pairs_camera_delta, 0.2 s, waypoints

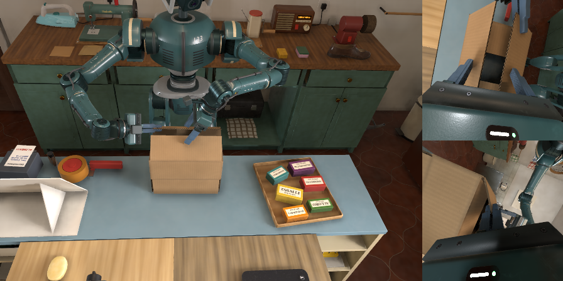R -200 -47 1225, 86 -5 51, 3 -99 -13, 3. L -84 -30 1183, -54 64 55, -6 -68 73, 83. Base. Camera 1056, 6 -72 -69

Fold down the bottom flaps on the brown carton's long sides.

R: position x=+1 y=+3 z=-1 rotation rx=-0.3 ry=+0.6 rz=+0.7 grip=-3 | L: position x=-1 y=+1 z=+3 rotation rx=+0.9 ry=+0.5 rz=+0.3 grip=-1 | base forward=+0 left=+0 turn_left=+0.0
